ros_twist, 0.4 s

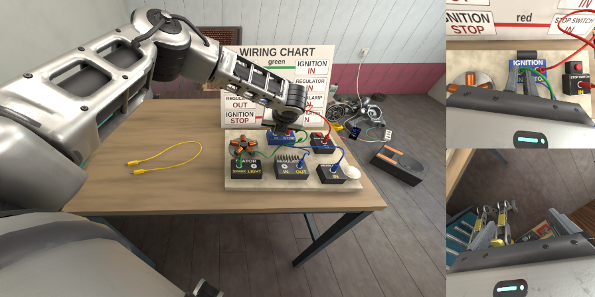R 280 -350 324, 0 0 -100, 0 -100 0, 110. L 615 106 83, 54 14 -83, 25 -97 0, 12. Base. Head 29 46. Camera 111 39 474, 61 33 -72, 48 -88 0

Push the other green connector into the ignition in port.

right_twist: {linear: {x: 0.000, y: 0.000, z: 0.000}, angular: {x: 0.00, y: 0.00, z: 0.00}}
right_gripper: {position: 0.110}
left_twist: {linear: {x: 0.000, y: 0.000, z: -0.033}, angular: {x: 0.00, y: 0.00, z: 0.00}}
left_gripper: {position: 0.000}
cmd_vel: {linear: {x: 0.000, y: 0.000}, angular: {z: 0.000}}
head: {pan: 0.00, tilt: 0.00}
